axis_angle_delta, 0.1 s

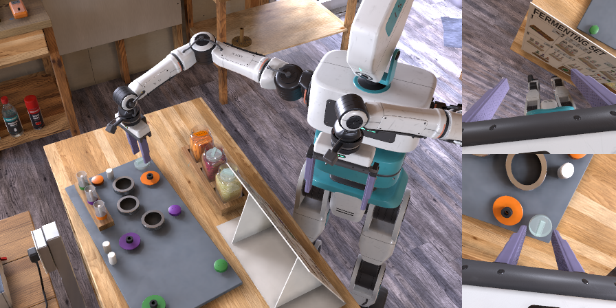R 245 -693 63, -8 3 -100, -36 -93 0, 52. L 440 18 375, 0 0 -100, 0 -100 0, 128. Base. Camera 1362 165 1374, -66 -30 -69, -41 91 -1

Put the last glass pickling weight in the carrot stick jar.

right position: 0.1 -0.1 -0.1; rotation: -0.04 -0.02 -1.00 2.5
left position: 0.0 0.0 0.0
